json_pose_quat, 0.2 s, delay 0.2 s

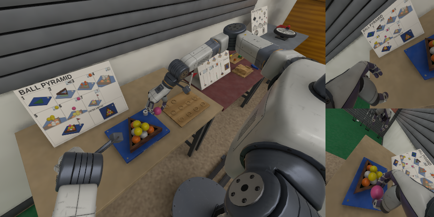R 482 -43 139, -1 -1 -100, 44 90 -1, 36, tips 15 20 124, 24 71 125, 6 71 125, -10 43 56, -22 42 51. L 470 340 193, 0 0 -100, -100 0 0, 50, tips 15 -14 124, 23 -79 125, 6 -79 125, -10 -40 66, -21 -39 60. Base. Camera 189 355 691, 37 -56 -74, -80 -60 6
{"right": {"position": [0.482, -0.043, 0.139], "rotation": [0.002, -0.228, -0.974, 0.003], "gripper": 0.036, "thumb": [0.015, 0.020, 0.124], "index": [0.024, 0.071, 0.125], "middle": [0.006, 0.071, 0.125], "ring": [-0.010, 0.043, 0.056], "little": [-0.022, 0.042, 0.051]}, "left": {"position": [0.470, 0.340, 0.193], "rotation": [0.000, -0.705, 0.709, -0.001], "gripper": 0.050, "thumb": [0.015, -0.014, 0.124], "index": [0.023, -0.079, 0.125], "middle": [0.006, -0.079, 0.125], "ring": [-0.010, -0.040, 0.066], "little": [-0.021, -0.039, 0.060]}, "base": [0.000, 0.000, 0.000]}

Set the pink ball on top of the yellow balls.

{"right": {"position": [0.507, 0.044, 0.147], "rotation": [0.000, -0.229, -0.974, 0.002], "gripper": 0.021, "thumb": [0.016, 0.032, 0.122], "index": [0.023, 0.066, 0.124], "middle": [0.006, 0.065, 0.124], "ring": [-0.010, 0.044, 0.056]}, "left": {"rotation": [0.000, -0.705, 0.709, -0.002], "thumb": [0.016, -0.013, 0.124], "index": [0.023, -0.079, 0.126]}}
